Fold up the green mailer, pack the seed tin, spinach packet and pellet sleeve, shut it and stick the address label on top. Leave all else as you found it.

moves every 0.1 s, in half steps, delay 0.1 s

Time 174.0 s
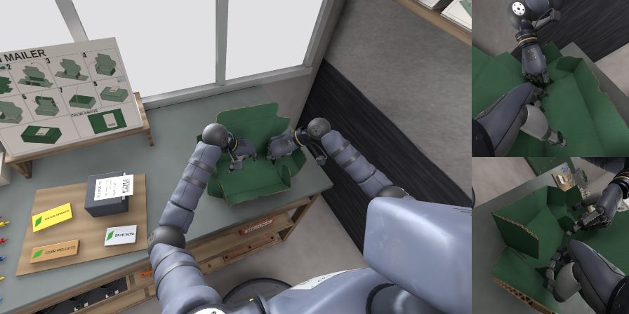C554 R553691392490595530405500469000t518537606i519551608m507545563r490543556l478541551e632660333 L520678373499600500414499450060t515504625i515401626m506457574r490460566l478461559e468659298

L482482490498504499500t500497500i500504500
L482482490500504500500i500504500
L481484489500504500500t500497500i500505500
L481486489498506499500t500495499i500507497
L481488489t500492494i500504499
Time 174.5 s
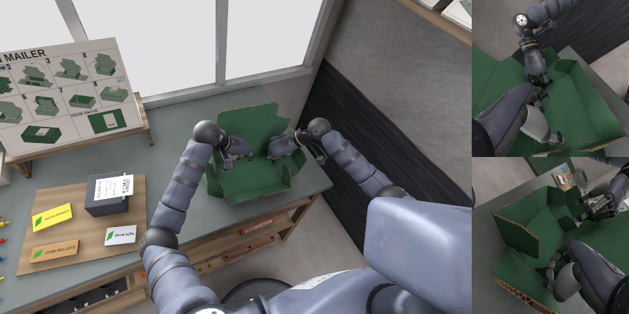C554 R553691392490595530405500469000t518537606i519551608m507545563r490543556l478541551e632660332 L515672369499600500411499454051t515499625i515409625m506457574r490460566l478461559e464658297

L482488485500504500500t500491490i500506493
L481492481t500496493i500505492
L478496477t500496492i500508487
L476504470t500495491i500504492
L477510464497496501500t500494491i500504492
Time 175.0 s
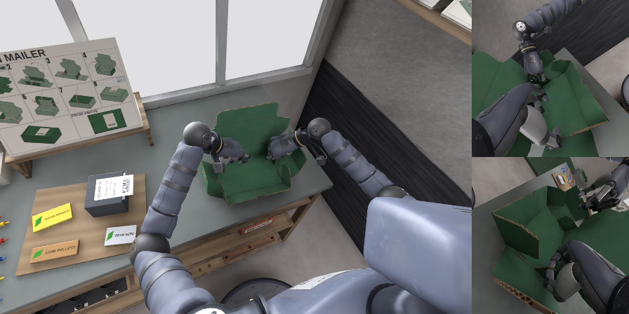C554 R553691392490595530405500469000t518537606i519551608m507545563r490543556l478541551e632660332 L509670363499600500411499455035t516488613i515420612m506457574r490460566l478461559e459659292

L475518457497494503500t500494494i500504496
L475524457497494503500i501504497
L484530473t501496499i501504499
L494534494t501495500i501505500
L501534503i501505500
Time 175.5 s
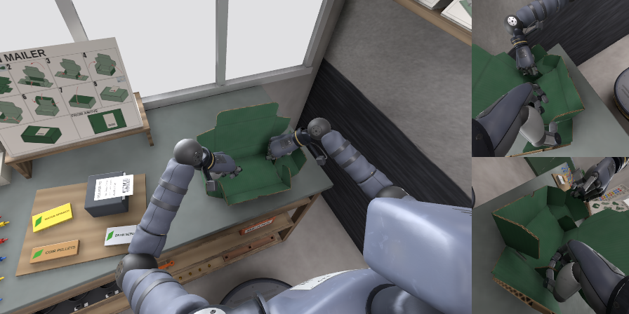C554 R553691392490595530405500470000t518537606i519551608m507545563r490543556l478541551e632660332 L504677354497600498412497452025t516481607i517426608m506457574r490460566l478461559e454662282

L501534503t500496499i500504499m500500499r500500499l501500500
L499536502t500500499i500503500m499500500r500499500
L499534502t500499500i500502500
L501522503t500499500r500500501
Lt500497500i500503499r499500500
